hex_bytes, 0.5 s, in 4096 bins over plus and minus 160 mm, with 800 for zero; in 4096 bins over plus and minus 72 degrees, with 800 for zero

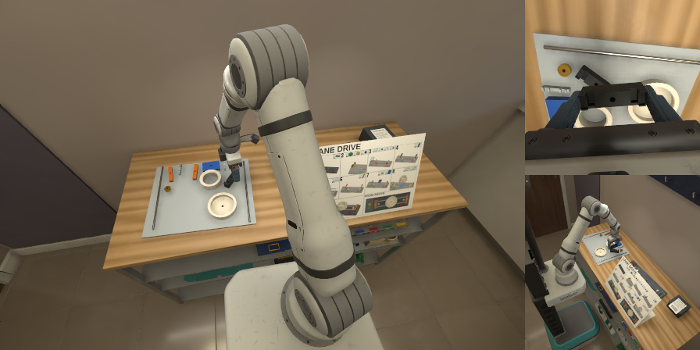R -110 647 539, -1 100 0, 31 0 -95, 84. Base. Head -9 52. Camera 763, 0 78 62, 100 0 0

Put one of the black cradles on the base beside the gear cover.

E6C76D8027FB7F983658F800800800800800
